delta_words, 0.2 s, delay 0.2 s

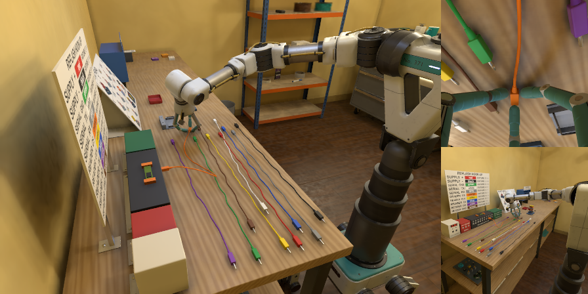R -136 550 1047, 2 86 50, -84 -26 48, 20, tips 0 -16 199, 15 8 199, -14 8 200. Base. Camera 567, 0 53 85, 100 0 0

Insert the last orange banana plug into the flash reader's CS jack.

R right 1 down 3 close 9t500505500i496498500m505497500 B500500500
